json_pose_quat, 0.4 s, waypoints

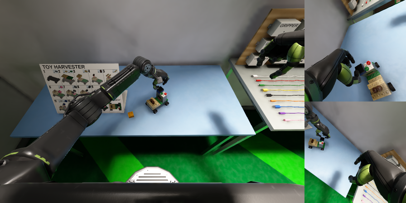R 402 -360 1173, -1 0 -100, 99 17 -1, 27, tips 15 17 124, 15 76 125, 6 43 74, -10 41 66, -21 39 60. L 590 -51 887, 0 -1 -100, -62 79 -1, 14, tips 17 -27 107, 17 -68 108, 6 -44 74, -10 -40 67, -21 -39 59. Base. Head 0 54. Camera 97 -3 1419, 59 0 -81, 0 -100 0
{"right": {"position": [0.402, -0.360, 1.173], "rotation": [0.004, -0.645, -0.764, 0.002], "gripper": 0.027, "thumb": [0.015, 0.017, 0.124], "index": [0.015, 0.076, 0.125], "middle": [0.006, 0.043, 0.074], "ring": [-0.010, 0.041, 0.066], "little": [-0.021, 0.039, 0.060]}, "left": {"position": [0.590, -0.051, 0.887], "rotation": [0.000, -0.325, 0.946, -0.007], "gripper": 0.014, "thumb": [0.017, -0.027, 0.107], "index": [0.017, -0.068, 0.108], "middle": [0.006, -0.044, 0.074], "ring": [-0.010, -0.040, 0.067], "little": [-0.021, -0.039, 0.059]}, "base": [0.000, 0.000, 0.000], "head": [0.001, 0.943]}

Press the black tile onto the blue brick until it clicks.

{"right": {"middle": [0.006, 0.043, 0.073], "ring": [-0.010, 0.041, 0.065], "little": [-0.021, 0.039, 0.059]}, "left": {"position": [0.571, -0.032, 0.918], "gripper": 0.045, "thumb": [0.015, -0.006, 0.123], "index": [0.015, -0.089, 0.124]}}
